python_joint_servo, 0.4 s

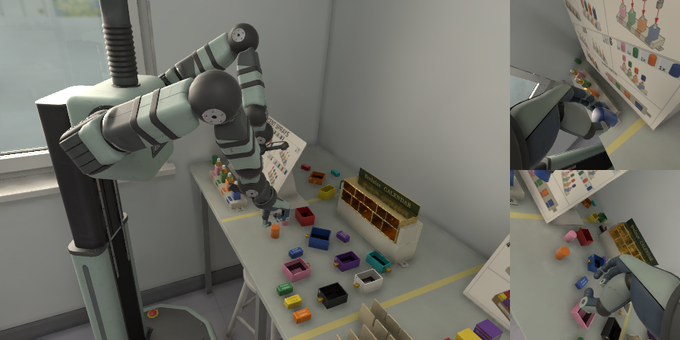R joints 120 11 31 117 7 20 -46, 447 -26 128, -1 -1 -100, 70 72 -1, 12, tips 14 22 91, 14 57 91, 6 37 63, -8 34 56. L joints 129 6 26 121 48 -29 120, 358 225 145, 4 -14 -99, 51 -85 13, 23, tips 12 -22 104, 20 -56 105, 5 -58 105, -9 -36 48. Torso joints 816. Base. Camera 465 -818 708, -9 88 -46, 99 11 2
right.servo_j([2.095, 0.199, 0.542, 2.045, 0.121, 0.347, -0.798])
right.gripper.move(0.012)
right.move_thumb(0.014, 0.022, 0.091)
right.move_index(0.014, 0.057, 0.091)
right.move_middle(0.006, 0.037, 0.063)
right.move_ring(-0.008, 0.034, 0.056)
left.servo_j([2.249, 0.097, 0.447, 2.110, 0.836, -0.508, 2.086])
left.gripper.move(0.023)
left.move_thumb(0.012, -0.022, 0.104)
left.move_index(0.020, -0.056, 0.105)
left.move_middle(0.005, -0.058, 0.105)
left.move_ring(-0.009, -0.036, 0.048)
torso.move(0.816)
base.move(0.000, 0.000, 0.000)

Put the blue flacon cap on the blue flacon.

right.servo_j([2.094, 0.199, 0.542, 2.044, 0.121, 0.346, -0.798])
right.move_thumb(0.014, 0.021, 0.091)
right.move_ring(-0.008, 0.034, 0.055)
left.servo_j([2.271, 0.162, 0.426, 2.261, 0.875, -0.549, 2.323])
left.gripper.move(0.008)
left.move_thumb(0.013, -0.038, 0.099)
left.move_index(0.019, -0.048, 0.103)
left.move_middle(0.005, -0.050, 0.102)
left.move_ring(-0.008, -0.036, 0.048)
